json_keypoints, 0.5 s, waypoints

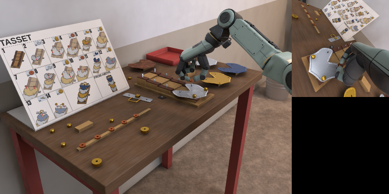R 582 -12 849, 0 1 -100, 78 63 0, 3, tips 23 39 129, 25 69 131, 8 54 78, -13 50 69. Base. Camera -92 782 1277, 69 -58 -43, -65 -76 -1
{"arm": {"points": [581.7, -13.1, 968.7, 572.8, -19.7, 848.6, 590.9, -5.2, 848.7], "thumb": [22.6, 38.8, 128.7], "index": [24.7, 68.7, 130.7], "middle": [8.3, 53.5, 77.6], "ring": [-13.5, 50.5, 69.1]}, "base": [0.0, 0.0, 0.000]}

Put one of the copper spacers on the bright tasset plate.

{"arm": {"points": [582.6, -14.3, 963.5, 574.4, -20.9, 843.5, 590.3, -8.1, 843.4], "thumb": [22.9, 43.5, 126.6], "index": [25.3, 64.9, 128.8], "middle": [8.3, 53.6, 77.5], "ring": [-13.4, 50.5, 69.0]}}
